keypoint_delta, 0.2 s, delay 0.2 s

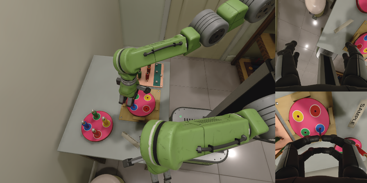R -41 608 318, -3 100 -4, -35 -4 -93, 1, tips 18 -9 130, 18 7 130, -18 5 129, -18 -5 129. L 49 532 56, 1 100 0, -26 0 96, 126, tips 18 74 147, 18 -74 147, -18 -74 147, -18 74 147. Base. Camera 696, -1 86 51, 100 1 0

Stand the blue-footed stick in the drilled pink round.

R500503501498500494501501503t500518487i500473478m500476480r500525480 L500500500 B500500500
